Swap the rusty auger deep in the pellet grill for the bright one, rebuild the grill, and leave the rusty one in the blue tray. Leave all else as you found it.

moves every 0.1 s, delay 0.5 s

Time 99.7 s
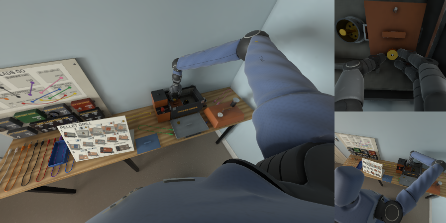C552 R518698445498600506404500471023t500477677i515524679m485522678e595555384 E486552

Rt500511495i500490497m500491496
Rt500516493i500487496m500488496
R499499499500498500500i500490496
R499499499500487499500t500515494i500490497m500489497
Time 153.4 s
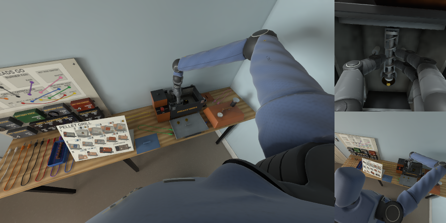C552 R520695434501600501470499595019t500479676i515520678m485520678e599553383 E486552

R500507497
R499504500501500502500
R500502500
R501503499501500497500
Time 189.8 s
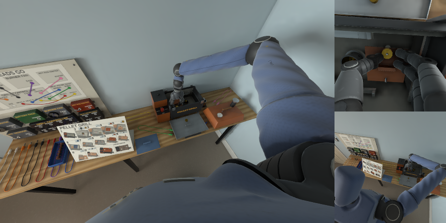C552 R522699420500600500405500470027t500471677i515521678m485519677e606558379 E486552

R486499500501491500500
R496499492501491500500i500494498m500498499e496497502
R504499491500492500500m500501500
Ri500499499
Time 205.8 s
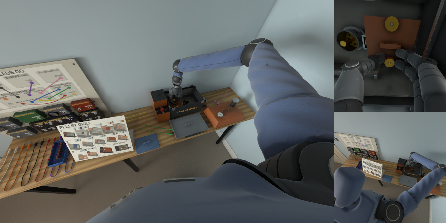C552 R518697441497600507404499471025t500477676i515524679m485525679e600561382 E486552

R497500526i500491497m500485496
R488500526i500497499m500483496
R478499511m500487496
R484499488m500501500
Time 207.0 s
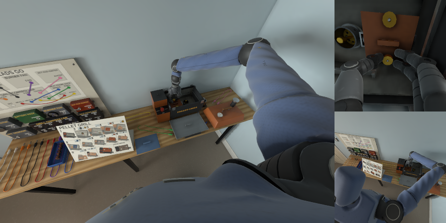C552 R517698440498600507404500471023t500476677i515522678m485521678e601561382 E486552

R499498468i500497499
R515498470m500501500
R522499487t500508498i500501500
R515499512
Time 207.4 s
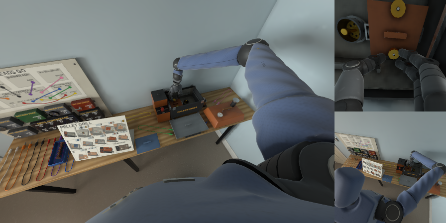C552 R516698449497600506404499471024t500477676i515525679m485522678e593562385 E486552

R502500528t500501500e479502508
R487499527499500499500m500491498
R477498511i500495499
R484500487i500492498m500498499
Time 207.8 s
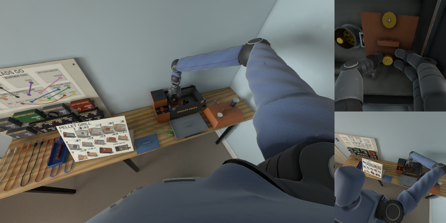C552 R517697440497600507404500471024t500476677i515523678m485522678e601561382 E486552

R499498468m500500501
R515498470i500499500m500501500
R522499487t500507498
R514499512i500501501e502499499
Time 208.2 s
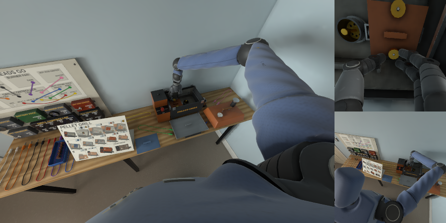C552 R516698449498600505404499471024t500477677i515526679m485522678e593562385 E486552

R501500528i500497499m500496499
R487499527m500491498
R478498511i500495499
R485499487i500492498m500498500
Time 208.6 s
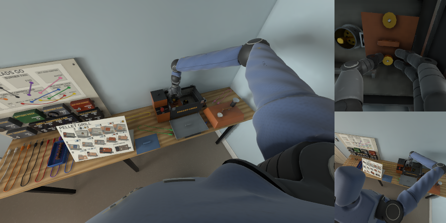C552 R517698440498600507404500471024t500476677i515523678m485522678e600562382 E486552

R499498468i500496499
R514498470i500498500m500501501
R521498487i500501500m500501500e520500493
R515499512e501500500
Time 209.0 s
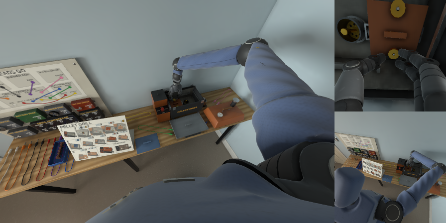C552 R517697449498600505404499471025t500477676i515528679m485523678e595561385 E486552

R502500529i500497499m500497499e483503505
R487499527m500491498e472504509
R477498510
R484499487i500492498m500498499
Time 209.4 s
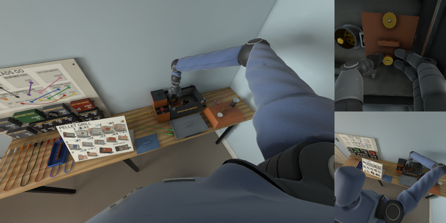C552 R517697440498600507404500471024t500476677i515522678m485522678e600561382 E486552

R500498468
R515498470
R521498487i500500501m500501500
R514499513e502501499
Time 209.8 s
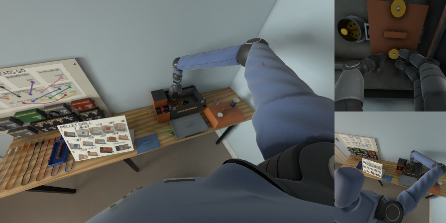C552 R516698449498600505404499471024t500477676i515526679m485522678e593562385 E486552

R502500529i500496499m500497500e480502507
R487499526i500498499m500491499e472502509
R477499511
R485500487i500492498m500498500
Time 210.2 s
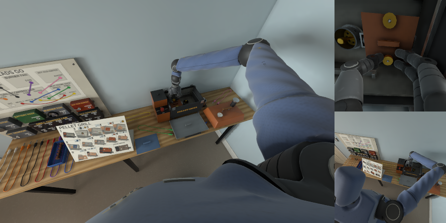C552 R516698440498600506404500471024t500475677i515521678m485521677e599561382 E486552

R500498468i500497499
R514498470t500502500i500499500m500501500
R521498487t500507499i500501500
R515498512
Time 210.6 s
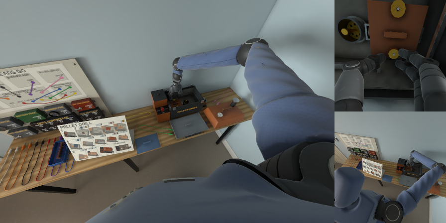C552 R517697449498600505404499471026t500477676i515528680m485523678e595561385 E486552

R502500528t500501500e482502506
R487500527m500491498
R477498511m500493498
R484499488i500492499m500498500
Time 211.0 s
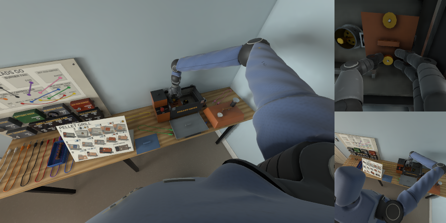C552 R517697440498600507404500471024t500476677i515522678m485521678e600561382 E486552

R499498468t500499500i500497500
R515498470i500499500m500501500
R522499486t500507498e520500493
R515499511i500501500e501500500
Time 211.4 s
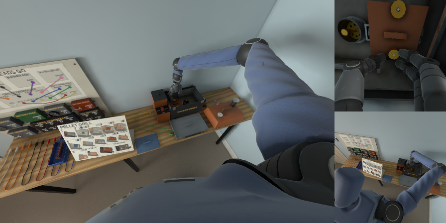C552 R516698449498600505404500471024t500478677i515526679m485522678e593562385 E486552

R501500528e483503505
R487499527i500498499m500491498e474506508
R477499512m500493499e475503507
R484499488i500492498m500498500
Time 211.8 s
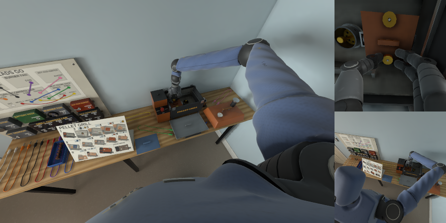C552 R516698440498600506404500471025t500474678i515521678m485521678e599562382 E486552

R499498468
R515498470501498500500i500499500m500501500
R522499485500494500500
R515498510500492500500t500504499i500501500
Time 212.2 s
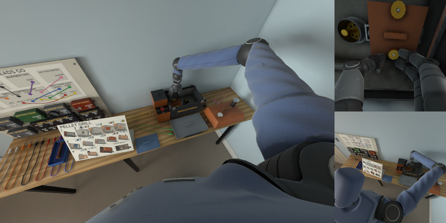C552 R516697449498600505404499471024t500477677i515526679m485522678e593562385 E486552

R501500524499491499500t500501500
R489500521500491499500i500497500m500493499
R485499504500492499500i500497500m500493499e482499506
R492499493501492499500i500494499m500498500e492496503
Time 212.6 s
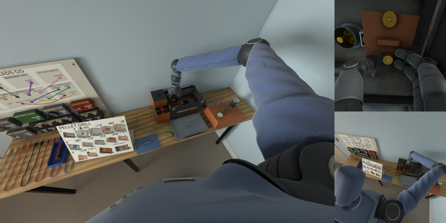C552 R517698440498600507405500468024t500476677i515523678m485521678e600561382 E486552

R502500490501492500500i500496499
R506500492500494500500m500501500
Ri500499500
hold
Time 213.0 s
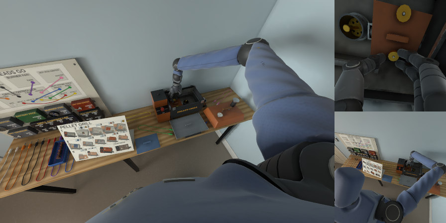C552 R516698447498600506410500456024t500477677i515526679m485522678e594560385 E486552

R498499499t500501500m500499500
Rt500505500i500496501m500495500
Rt500501500
Rm500495500
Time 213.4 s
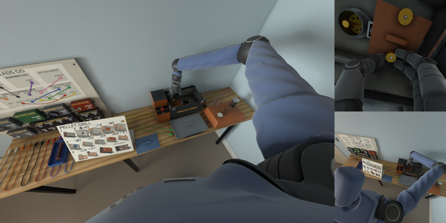C552 R517698444498600506415501447021t500477677i515520677m485521678e596559384 E486552

Ri500495500m500500499
Ri500494499
Rt500503499i500499499m500498499
Rt500511496i500494498m500492498
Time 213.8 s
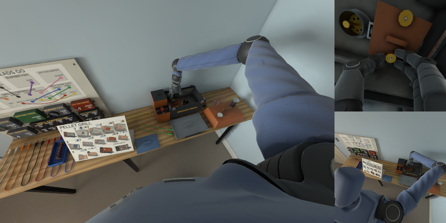C552 R517698444498600505415501448019t500478677i515519678m485520678e596559384 E486552

Rt500518493i500489496m500486496
Rt500521491i500485494m500484494
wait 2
R499499499501507500500t500519492
R499499499501515501500
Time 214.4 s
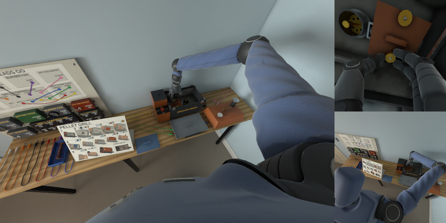C552 R517698444498600505415501448016t500478677i515516678m485517678e596559384 E486552

R499499499500518501500
R499498499500519501500
R499498500500519501500
R499498500500518501500i500489496m500484494
R499498501500513501500
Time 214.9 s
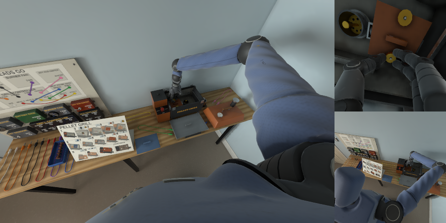C552 R517698444498600506411501454014t500479676i515515677m485516678e597560384 E486552

R499498499500497500500
Ri500491497m500482493
hold
hold
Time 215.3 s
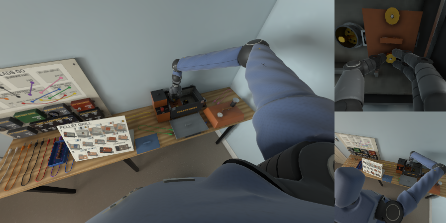C552 R517698444498600506402499480013t500479676i515513677m485518678e598564383 E486552

hold
Rt500513495i500493497m500487495
Rt500504499i500498499m500496499
Rt500499500i500501500m500501500
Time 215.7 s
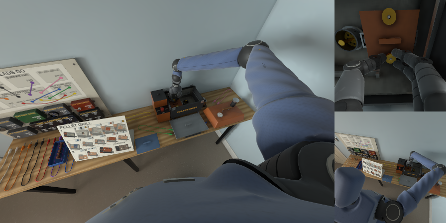C552 R517698444498600506402499480013t500479676i515513677m485518678e598564383 E486552

Rt500498500i500502500m500502500
Rt500497500i500504500m500503500
Rt500496500i500506500m500505500
Rt500494500i500512500m500506500
R500499499t500493500i500513500
Ri500508501m500502500
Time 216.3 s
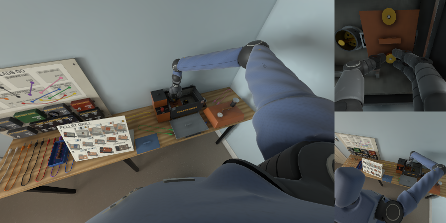C552 R517698444498600506402499480017t500477676i515514677m485520678e598564383 E486552

Rt500496501i500502501
R499495499
R499481499t500501500i500499500m500498500
R500464498t500510497i500494498m500493498
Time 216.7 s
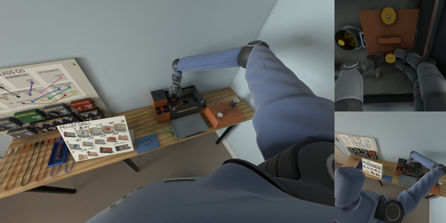C552 R516698444498600506402499480027t500473676i515521677m485524678e598564383 E486552

R500451498t500516495i500490497m500489497e507475499
R500447498t500502500i500498500m500500499e505471500
R499450499i500504501m500505501
R499457499t500493503i500506502
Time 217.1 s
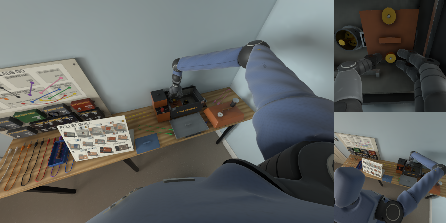C552 R516695444498600506402499480035t500468677i515526678m485525678e599562382 E486552

R499467499
R499475499
R500487499
R499495499
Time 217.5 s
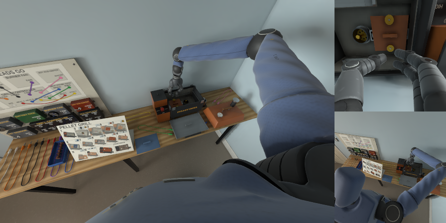C552 R517674444497600507402499480023t500476675i515522677m485521677e603550382 E486552

hold
hold
Rt500499500i500501500m500502500
Rt500489504i500511503m500512504
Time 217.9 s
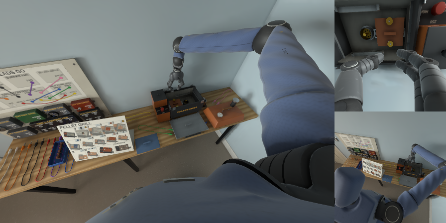C552 R517663444497600506402499480029t500473677i515525678m485525678e604545381 E486552

Rt500469507i500533506m500527505
Rt500450504i500547503m500550503
Rt500449498i500547499m500549499
Rt500464494i500538494m500536496
Rt500481494m500522495
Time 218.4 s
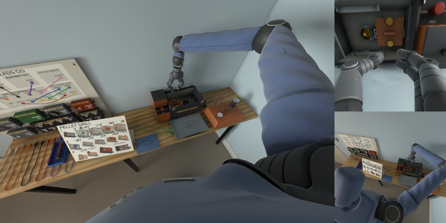C552 R517663444498600506402499480030t500473677i515525678m485525678e604545381 E486552

Rt500490496
hold
R499496497t500503499i500496499m500496499e497498501
R496489493t500512500i500488500m500489500e495487501
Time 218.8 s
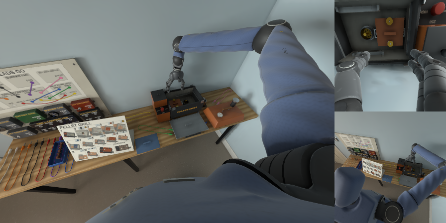C552 R517663444498600506402499480131t500421681i515574682m485575682e604545381 E486552

R493484488t500513500m500489500e496480500
R490487482t500511500i500489500m500490500e496485500
R489493479500498499500t500508500i500489500m500490500e496495501
R489498479500492499500t500507500i500489500m500490500
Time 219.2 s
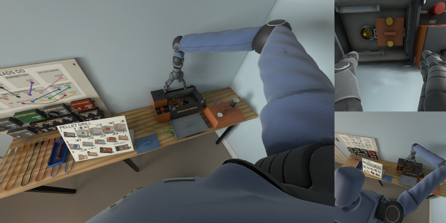C552 R517663444498600506402499480152t500407677i515590678m485590679e604545381 E486552

R489501480500486499500t500506500i500489500m500490500
R489503480499484499500t500506500i500489500m500490500
R488503479499485499500t500507500i500489500m500490500
R487504478500486499500t500507500i500489500m500490500
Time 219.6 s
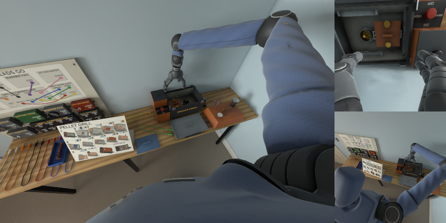C552 R513658438498600506402499480132t500422677i515576678m485576679e603537381 E486552

R487504478500488500500t500508500i500489500m500490500
R487505477499489500500t500508500i500488499m500489500
R487505478499490500500t500509500i500488494m500489499e491501503
R487506478500490499500t500509500i500488489m500489494
